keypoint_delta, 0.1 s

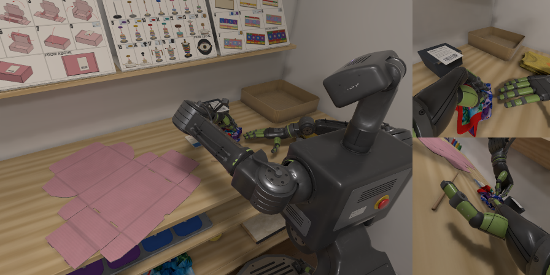R 285 729 970, -31 94 9, -91 -33 25, 96, tips 120 35 37, 27 143 96, 4 152 104, -17 142 100, -37 116 93. L 148 658 1028, 67 74 -7, -11 0 -99, 0, tips 16 -42 123, 25 -52 126, 6 -49 123, -9 -38 58, -20 -38 55. Base. Camera 1466, 1 57 82, 100 -2 0

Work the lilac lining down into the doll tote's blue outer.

R504499499503499497502502499i500500500m500500500r500500500l500500500 L500501500499500495500500504t505462476i492523488m499517489r500500500l501501501
